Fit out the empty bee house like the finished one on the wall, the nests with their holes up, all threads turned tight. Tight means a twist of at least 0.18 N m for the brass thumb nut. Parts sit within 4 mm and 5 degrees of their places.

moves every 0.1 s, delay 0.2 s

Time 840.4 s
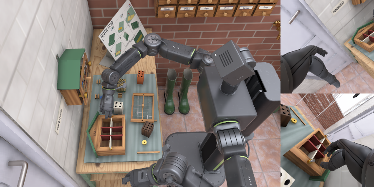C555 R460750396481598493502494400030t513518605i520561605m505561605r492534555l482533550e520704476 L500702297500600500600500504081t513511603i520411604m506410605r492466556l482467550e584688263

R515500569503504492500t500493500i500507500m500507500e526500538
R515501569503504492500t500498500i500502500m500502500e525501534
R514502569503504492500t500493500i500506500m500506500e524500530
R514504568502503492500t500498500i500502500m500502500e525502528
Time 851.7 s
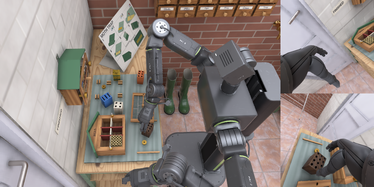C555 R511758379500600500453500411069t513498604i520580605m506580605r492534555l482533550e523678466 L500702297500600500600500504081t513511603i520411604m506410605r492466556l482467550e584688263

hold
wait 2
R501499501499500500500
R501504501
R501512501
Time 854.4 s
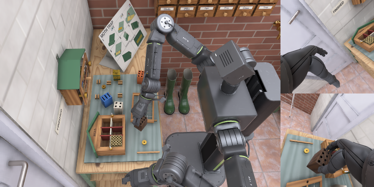C555 R500747381500600500436500424051t513507605i520570606m505570605r492533549l482533544e528670465 L500702297500600500600500504081t513511603i520411604m506410605r492466556l482467550e584688263

R474495505500525501500
R475497505500524501500
R474498505500524501500
R474498505500525501500
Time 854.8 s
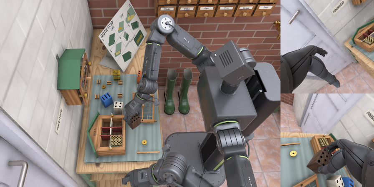C555 R491745382500600500417500445051t513507605i520570606m505571605r492534548l482534544e527669461 L500702297500600500600500504081t513511603i520411604m506410605r492466556l482467550e584688263

R473498505500525500500
R473498505500525500500e495500479
R473499505500525500500
R474500505500524501500
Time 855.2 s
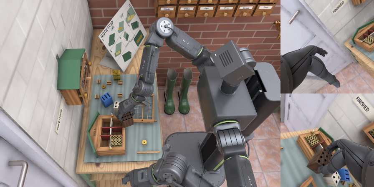C555 R483745383500600500406500467051t513507605i520570606m505571605r492534548l482534544e526669457 L500702297500600500600500504081t513511603i520411604m506410605r492466556l482467550e584688263

R476503505500517501500
R479506505500510501500
R486505504
R493503503
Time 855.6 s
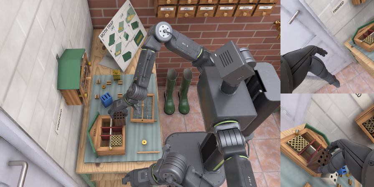C555 R473746385500600500400500494051t513507605i520570606m505571605r492534548l482534544e523671450 L500702297500600500600500504081t513511603i520411604m506410605r492466556l482467550e584688263

hold
hold
hold
hold
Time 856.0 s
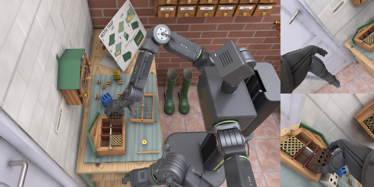C555 R470747385500600500400500497051t513507605i520570606m505571605r492534548l482534544e523672450 L500702297500600500600500504081t513511603i520411604m506410605r492466556l482467550e584688263

R501499500500500501500
Re498504501
R501501500500499501500
R501503501e495510504
R501506501e494511502
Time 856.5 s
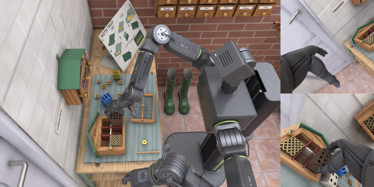C555 R470747385499600500400499496051t513507605i520570606m505571605r492534548l482534544e522673450 L500702297500600500600500504081t513511603i520411604m506410605r492466556l482467550e584688263

R501509501
R501507501
hold
hold
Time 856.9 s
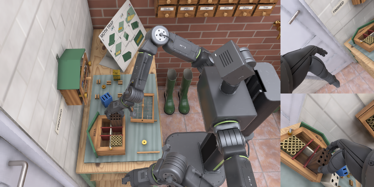C555 R470750385499600500400499496051t513507605i520570606m505571605r492534548l482534544e521675451 L500702297500600500600500504081t513511603i520411604m506410605r492466556l482467550e584688263

hold
R502508501
R502517501
R502525501
R501528501499501500500
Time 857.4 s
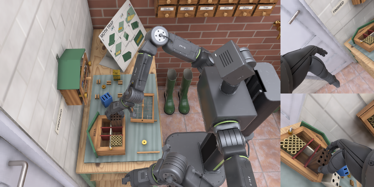C555 R470752385499600500400499496051t513507605i520570606m505571605r492534548l482534544e520677451 L500702297500600500600500504081t513511603i520411604m506410605r492466556l482467550e584688263

R501525501
R501520501t500515499i499492500m500493499r500501500l500501499
R501512501t500505500i500497500m500498500l500501500
R501507501t500499500i500501500m500501500r500499500l500499500
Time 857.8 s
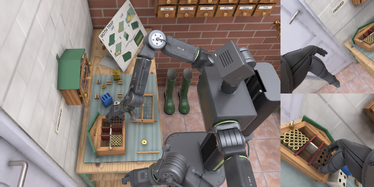C555 R470760385499600499400499497051t513507605i520570606m505571605r492534548l482534544e518682450 L500702297500600500600500504081t513511603i520411604m506410605r492466556l482467550e584688263

Rt500499500i500501500m500501500r500499500l500499500
Rt500499500i500502500m500502500
Rt500498500i500503500m500502500
Rt500497500i500503500m500503500
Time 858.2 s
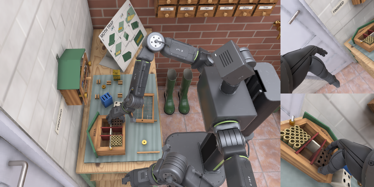C555 R470763385499600499400499497055t513505605i520572606m505572606r492534548l482534543e517683449 L500702297500600500600500504081t513511603i520411604m506410605r492466556l482467550e584688263

Rm500503500
Rt500499500m500503500
R501493502l500500501
R501482504
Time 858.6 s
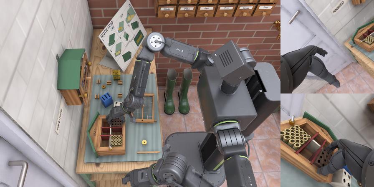C555 R470763385499600499400499497060t512502605i520575606m505575606r492534548l482534543e517683449 L500702297500600500600500504081t513511603i520411604m506410605r492466556l482467550e584688263

R501471512502501501500i500501500r500500502l500500502
R501465523504502500500r500500503l501499503
R502469536509504500500r500500506l501500502
R501479547514506499500
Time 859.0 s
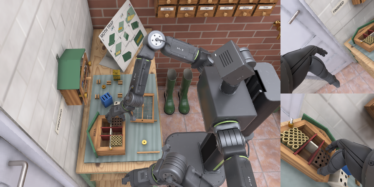C555 R470759386499600500400499497061t512502605i520575606m505576606r492534548l481534544e518681451 L500702297500600500600500504081t513511603i520411604m506410605r492466556l482467550e584688263

R501492553517507499500l500500501e509487511
R501506553517508499500r500500502e506493508
R501516545514506499500l500500501e502500506
R501522532l500500501e497507504
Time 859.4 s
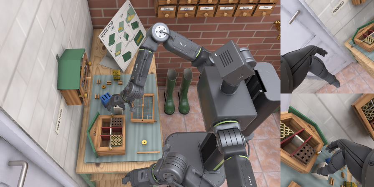C555 R470751402500599515400499503061t512502605i520576606m505576606r492534554l482533547e523674458 L500702297500600500600500504081t513511603i520411604m506410605r492466556l482467550e584688263

R501520518l500500501
R501513509l500500503
hold
hold
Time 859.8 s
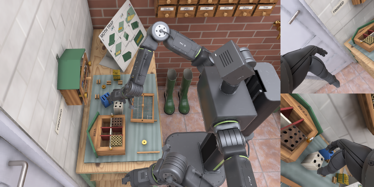C555 R470757412502597524400500508061t512502605i520576606m505576606r492534555l482533548e522676459 L500702297500600500600500504081t513511603i520411604m506410605r492466556l482467550e584688263

hold
hold
R501508501
R501515500500501500500t500503500i500499500m500497500
R501520500t500505500i500497500m500495500e492517499
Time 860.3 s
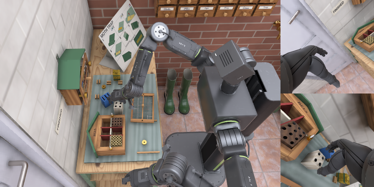C555 R470758413502597524400500508061t512502605i520576606m505576606r492534555l482533550e522677459 L500702297500600500600500504081t513511603i520411604m506410605r492466556l482467550e584688263

R500519500e492521503
R501514501t500504500i500497500m500495500
R501508502t500504500i500497500m500495500
Rt500504500i500497500m500495500
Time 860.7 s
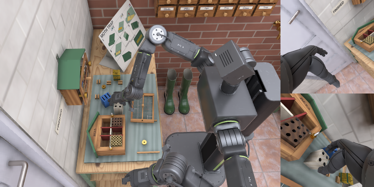C555 R470764412502597524400500508053t513506605i520573606m505572606r492534555l482533550e520682459 L500702297500600500600500504081t513511603i520411604m506410605r492466556l482467550e584688263

Rt500504500i500496500m500495500
Rt500499500m500499500
Rt500499500i500496500
Ri500495500
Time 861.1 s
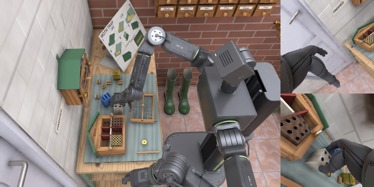C555 R470766413502597524400500508047t513509605i520570606m505568606r492534555l482533550e519683460 L500702297500600500600500504081t513511603i520411604m506410605r492466556l482467550e584688263

hold
Rt500504500i500499499m500497499
Rt501512499i499496499m500494498r500500499l500500498
Rt501519498i499493499m500492498r500500497
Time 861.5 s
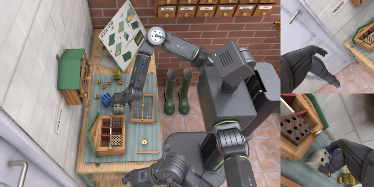C555 R470766413502597524400500508047t513507605i520566606m505567606r492534555l482533550e519683460 L500702297500600500600500504081t513511603i520411604m506410605r492466556l482467550e584688263

Rt501519497i499491499m500492498l501500498
Rt501519497i499490499m500490498r500500498l501501498
Rr500500498
Rr500500498l500500498
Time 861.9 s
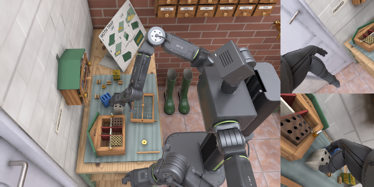C555 R470766413502597524400500508043t513510604i520566605m505566605r492534552l482534547e519683460 L500702297500600500600500504081t513511603i520411604m506410605r492466556l482467550e584688263

Rr500500498l500500498
R501497501
R501484500r499500498l500500498
R500468500
R499450498
R498439495r500501499l500501498e515471503
